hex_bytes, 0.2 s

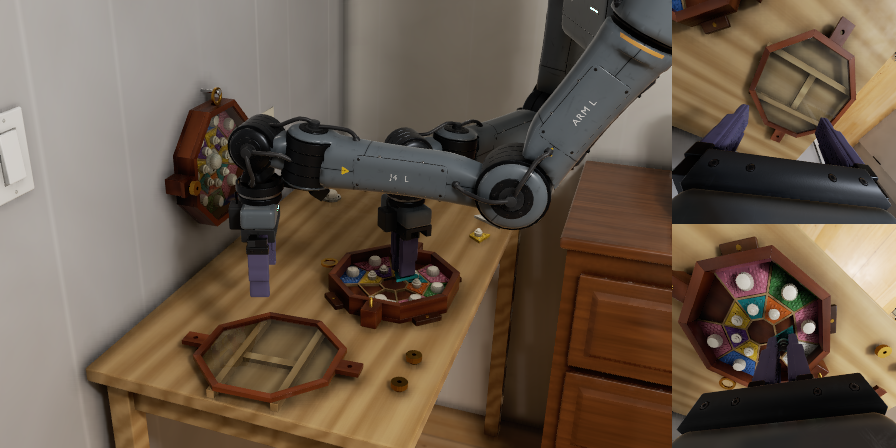R 118 650 1248, 0 100 0, 41 0 -91, 15. L -111 581 1093, 0 100 0, -2 0 -100, 94. Base. Camera 719, 0 42 91, 100 0 0

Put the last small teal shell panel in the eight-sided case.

83C8278737FF804816FFF800800800800800800000800800800
